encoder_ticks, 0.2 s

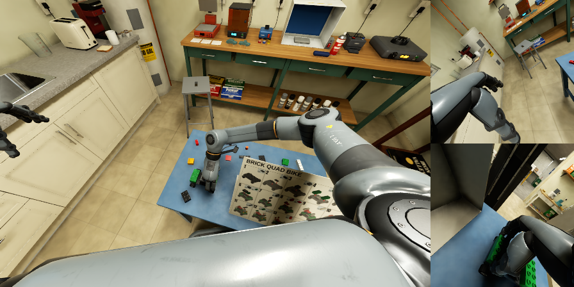R joints 64 36 -99 77 -62 65 62, 375 -33 58, 1 -1 -100, -92 40 -2, 57, tips 17 9 124, 27 83 125, 6 83 124, -14 42 56. L joints -5 55 39 128 65 -98 12, 434 472 413, 1 0 -100, -100 0 -1, 96, tips 17 13 122, 29 -106 123, 6 -107 125, -18 -107 121. Torso joints 735. Base. Head -7 55. Camera 122 -9 719, 57 -7 -82, -13 -99 0
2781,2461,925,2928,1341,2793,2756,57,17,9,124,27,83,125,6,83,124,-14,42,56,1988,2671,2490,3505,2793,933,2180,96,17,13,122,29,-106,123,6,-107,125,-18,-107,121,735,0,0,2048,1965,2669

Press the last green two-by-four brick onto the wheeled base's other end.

2779,2458,925,2924,1341,2792,2754,43,20,42,118,26,67,123,6,66,120,-13,42,57,1988,2671,2490,3505,2793,933,2179,96,17,13,122,29,-106,123,6,-107,125,-18,-107,121,735,0,0,2048,1965,2669
